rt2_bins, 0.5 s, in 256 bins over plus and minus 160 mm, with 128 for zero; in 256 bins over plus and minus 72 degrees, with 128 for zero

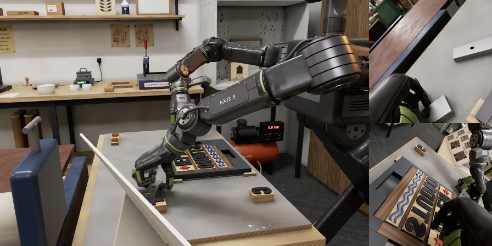R 466 -92 75, -1 6 -100, 7 100 6, 14, tips 17 26 106, 18 67 108, 7 43 71, -10 41 62, -22 40 56. L 607 172 15, 3 -2 -100, -93 37 -3, 13, tips 18 -26 107, 18 -65 108, 6 -43 67, -10 -40 60, -21 -40 54. Base. Camera 657 906 386, -17 -95 -26, -98 18 -2

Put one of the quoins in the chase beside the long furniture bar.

0 153 121 135 125 128 75 216 128 128 128 128 128 128 128 128 128 128 128 130 129 128 130 118 122 164 128 127 130 255 128 128 128 128 128 128 128 127 126 128 127 127 128 127 126 128 128 128
